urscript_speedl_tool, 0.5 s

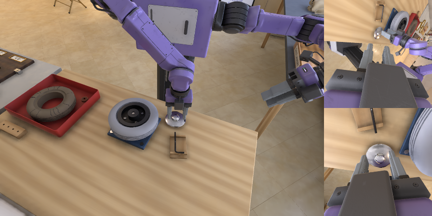R 70 560 481, 0 100 -1, -100 0 4, 50. L 330 380 395, -70 71 9, -70 -71 10, 25. Base. Camera 637, 1 73 68, 100 -2 0

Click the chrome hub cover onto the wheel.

speedl(in_tool([-0.024, 0.001, 0.005, 0.00, 0.00, 0.00]), a=5) # right
rq_move(121) # right
speedl(in_tool([0.000, 0.000, 0.000, 0.00, 0.00, 0.00]), a=5) # left
rq_move(187) # left
set_base([0.000, 0.000, 0.000])
